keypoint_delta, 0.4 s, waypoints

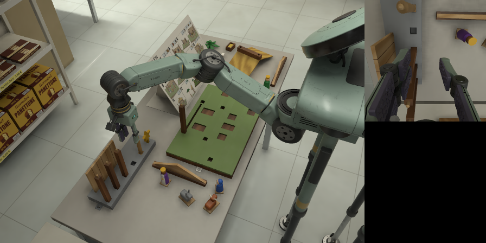R -250 912 759, 0 100 -1, 90 -1 -43, 40. Base. Camera 1142, -5 74 67, 100 7 0

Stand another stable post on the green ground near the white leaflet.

R435489444500501502500501502 B500500500
